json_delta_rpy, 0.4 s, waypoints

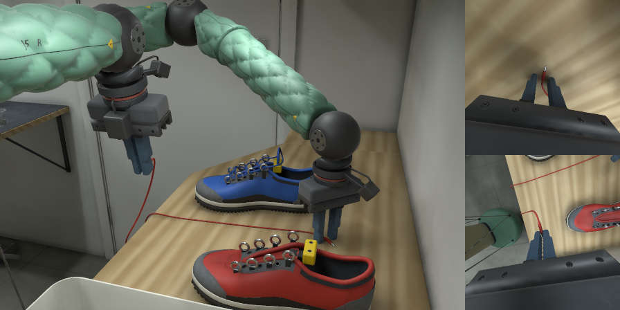R 624 -41 202, 3 21 -98, 99 -14 0, 4. L 934 89 12, 0 1 -100, -85 -53 0, 22. Base. Camera 863 -610 467, -15 91 -38, 99 15 -1

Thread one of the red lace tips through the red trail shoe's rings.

{"right": {"position": {"x": 0.2, "y": 0.2, "z": -0.3}, "grip": 0.00}, "left": {"position": {"x": 0.4, "y": -0.5, "z": 24.1}, "rotation": {"roll": -0.4, "pitch": -0.4, "yaw": -0.5}}}
